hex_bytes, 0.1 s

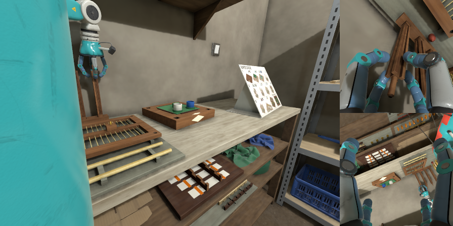R 354 -81 -93, -48 77 42, -71 -62 33, 126, tips 0 -73 123, 72 0 123, 0 72 123, -72 0 123. L -317 0 585, -14 97 19, 56 24 -79, 31, tips 0 23 123, 22 0 123, 0 -22 123, -22 0 123. Base. Head 55 16. Camera 214, 0 28 96, 100 0 0

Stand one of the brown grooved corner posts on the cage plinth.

800800800800800800000800800800800800800800800800800800800800800800800800800CC78007BA7FA7BC8007FF8008447FE8448007FF800800800800800
